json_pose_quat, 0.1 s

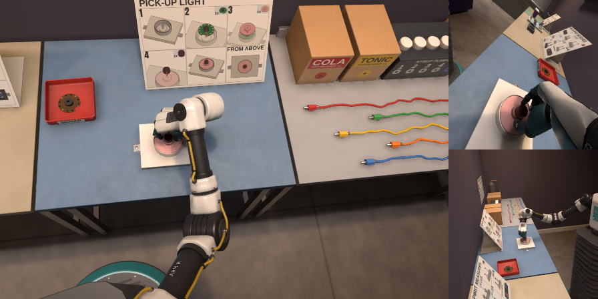R 503 -370 69, 0 0 -100, 39 92 0, 20, tips 15 23 125, 15 71 126, 7 43 74, -10 40 66, -22 39 59. Base. Camera 82 -281 1075, 31 -22 -92, -32 -94 12
{"arm": {"position": [0.503, -0.370, 0.069], "rotation": [0.001, 0.200, 0.980, -0.002], "gripper": 0.020, "thumb": [0.015, 0.023, 0.125], "index": [0.015, 0.071, 0.126], "middle": [0.007, 0.043, 0.074], "ring": [-0.010, 0.040, 0.066], "little": [-0.022, 0.039, 0.059]}, "base": [0.000, 0.000, 0.000]}

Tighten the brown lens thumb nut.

{"arm": {"position": [0.504, -0.369, 0.070], "rotation": [0.000, 0.071, 0.997, -0.001], "gripper": 0.019, "thumb": [0.016, 0.023, 0.125], "middle": [0.006, 0.043, 0.074], "ring": [-0.010, 0.040, 0.065], "little": [-0.021, 0.039, 0.059]}}
